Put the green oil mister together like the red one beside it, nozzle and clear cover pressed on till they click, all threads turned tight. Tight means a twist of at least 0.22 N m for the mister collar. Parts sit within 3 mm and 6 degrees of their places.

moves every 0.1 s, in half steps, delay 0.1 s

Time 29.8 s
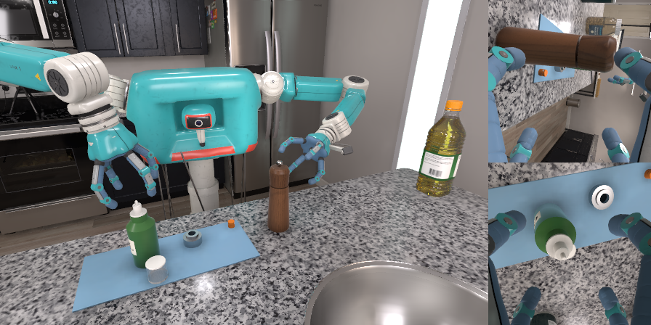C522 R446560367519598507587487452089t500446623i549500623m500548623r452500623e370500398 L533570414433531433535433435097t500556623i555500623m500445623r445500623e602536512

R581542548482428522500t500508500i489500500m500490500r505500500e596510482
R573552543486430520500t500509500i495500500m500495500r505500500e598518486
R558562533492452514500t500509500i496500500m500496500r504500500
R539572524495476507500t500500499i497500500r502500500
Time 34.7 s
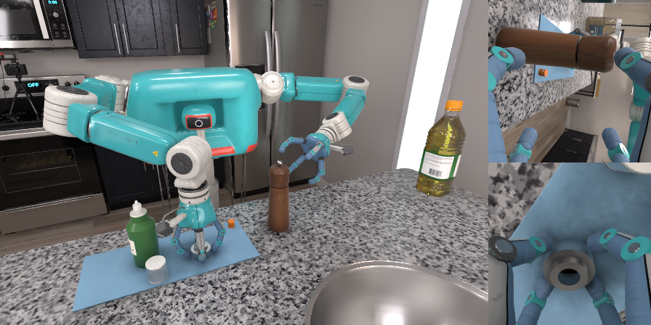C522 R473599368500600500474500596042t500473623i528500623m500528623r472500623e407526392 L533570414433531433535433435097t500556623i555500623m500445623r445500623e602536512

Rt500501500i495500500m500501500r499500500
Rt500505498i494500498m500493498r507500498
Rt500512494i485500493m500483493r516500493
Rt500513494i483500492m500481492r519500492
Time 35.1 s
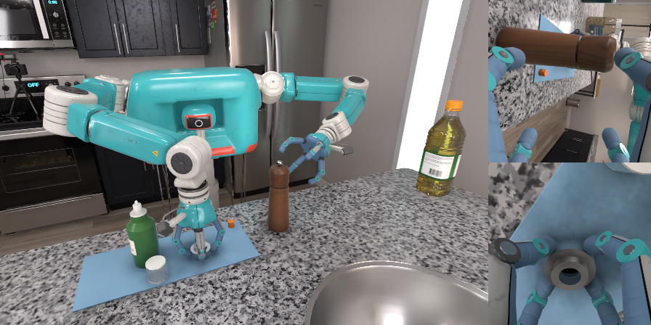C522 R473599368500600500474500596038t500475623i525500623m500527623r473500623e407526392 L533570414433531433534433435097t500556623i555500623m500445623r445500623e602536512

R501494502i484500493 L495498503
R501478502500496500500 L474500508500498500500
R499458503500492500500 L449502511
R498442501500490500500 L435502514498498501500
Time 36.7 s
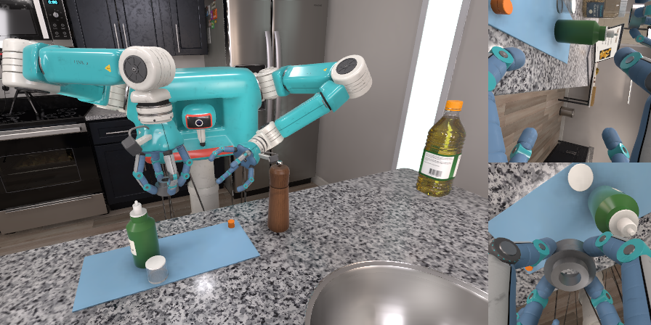C522 R457558366500600500441500581037t500476623i524500623m500526623r474500623e392504394 L483576416438527426542432440097t500556623i555500623m500445623r445500623e576518452

R425488494501480502500 L419512431498494501500e414524443
R458508499501480502500 L429512421498494501500e425520458
R484516500500486500500 L438514416498494501500e433520467
R495508499500494500500 L442512411498494501500e438520473
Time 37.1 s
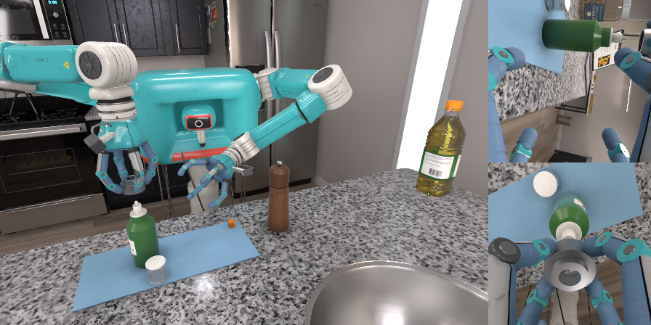C522 R444558365500600501430499572037t500476623i524500623m500526623r474500623e378503395 L466580400442526423545432443097t500556623i555500623m500445623r445500623e558524439

L443510413498496501500e439518477
R499498503 L447512420498496501500e436524481
L455512434498496501500e448522486
L468514452
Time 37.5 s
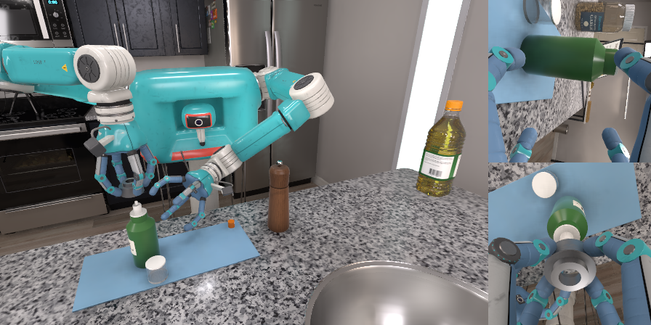C522 R444559364500600500429500571037t500476623i524500623m500526623r474500623e378504395 L455583381444524421548432445097t500556623i555500623m500445623r445500623e544528434

L481508471
Rm499482493r517501493
Rm499482493r517501493 L498498501
Ri484501493m499482493r517501493 L499498503
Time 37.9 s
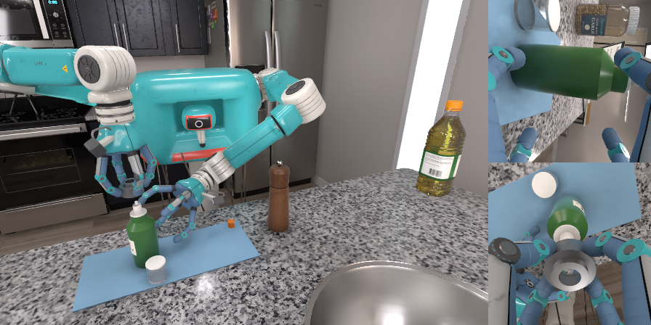C522 R444559364500600500429500571037t500476623i524500623m500526623r474500623e378504395 L451584376444524421548432445097t500556623i555500623m500445623r445500623e538531432

Ri484501493m499482493r517501493
Ri484501493m499482493r517501493
R501500502t500514494i482501492m498480491r520501491 L498498501
R504512502498500501500t500515493i480501490m498478490r522501490 L497502486
R505526501t500516493i479501490m498477490r523501490 L492506470
R505534501i479501490m498477490r523501490 L486508464
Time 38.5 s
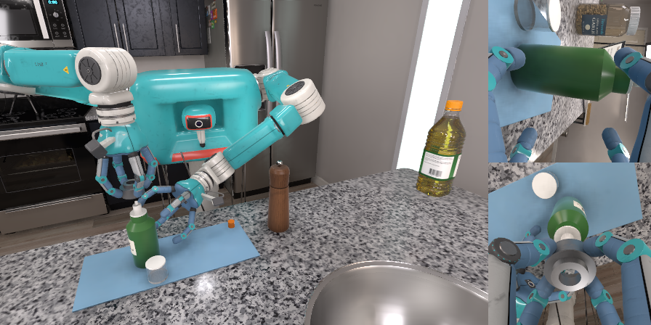C522 R444559364500600500429500571037t500476623i524500622m500526623r474500622e378505395 L451585375444524421548432445097t500556623i555500623m500445623r445500623e538532432

R503534501i479501490m498477490r523501490 L482510469t500495500i495500500m500505500r505500500
R501528502i479501490m498477490r522501490 L481512474t500494500i494500500m500506500r506500500
R499520503i479501490m498477490r523501490 L483510478i494500500m500506500r506500500
R499518503i479501490m498477490r523501490 L490504487i494500500m500506500r506500500
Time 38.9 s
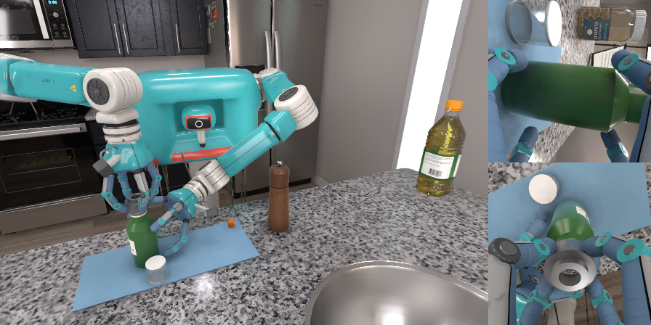C522 R445567364499600500429499571036t500476623i524500622m500526623r474500623e379509393 L448587368444524421548432445093t500553623i553500623m500447623r447500623e533536432

R499516503i479501490m498477490r523501490 L496498498i494500500m500506500r506500500
R501508502i479501490m498477490r523501490 Lt500499500i495500500m500506500r505500500
R501500502i479501490m498477490r522501490 Lt500497500i495500500m500505500r505500500
Rt500518491i476501488m498474487r525501487 Lt500496500i499500500m500505500r505500500
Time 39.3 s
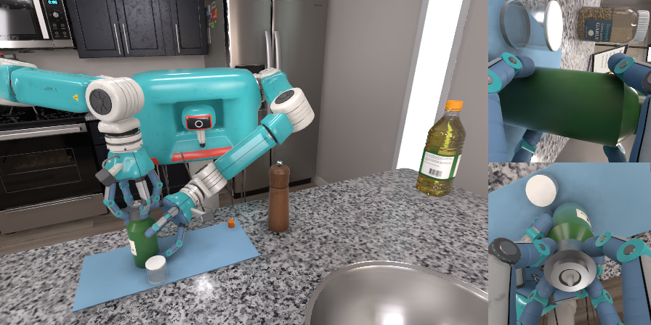C522 R445571364499600500429500571036t500476623i524500622m500526623r474500623e379510393 L446589365444524421548432445082t500550623i546500623m500455623r454500623e531537432

Rt500520490i473501486m498471485r528501485 Lt500496500m500500501r505500500
Rt500522489i471501484m498469483r531501483 Li492500500m500507500r507500500
Ri471501484m498469483r530501484 Lt500487498i478500496m500521496r520500496
R498500501500502500500t500521490i472501485m498470484r529501485 Lt500478496i466500491m500533490r531500491
R498500501500516500500t500519491i473501486m498472486r528501486 Lt500476495i464500489m500534489r534500489
R498498501500538500500i475501487m498473486r527501487e504492500 Lm500533489
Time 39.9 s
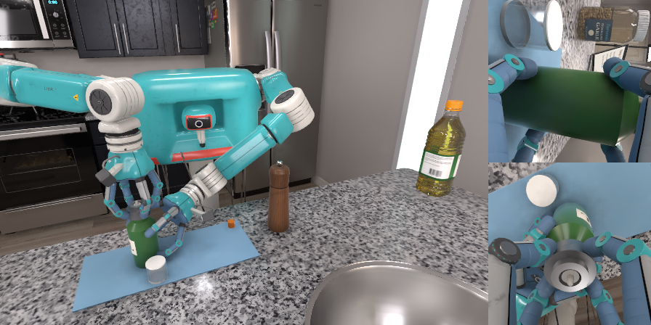C522 R445571364499600500431500572036t500476623i524500622m500526622r475500622e379511393 L446589365444525421548432445073t500545623i544500623m500459623r459500623e531537432

R500498500500566500500t500518491i475501487m498474487r526501487
R500500500500590500500t500517492i476501488m498474488r525501488
R500500500502602499500i476501488m498475488r525501488e501492502
R500500500502604499500i477501488m498475488r524501488
